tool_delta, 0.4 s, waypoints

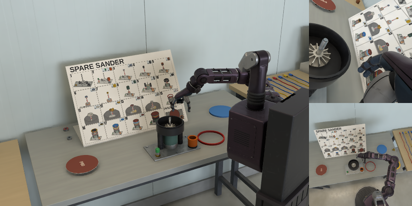R 106 785 1627, -1 100 -4, -97 0 23, 66, tips 13 0 105, 20 79 105, 5 79 105, -8 34 55, -18 33 50. Base. Camera 952, -1 42 91, 100 4 0

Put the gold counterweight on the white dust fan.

R429470551501499498501t500499500i500500500m500501500r500500500l500500500 B500500500
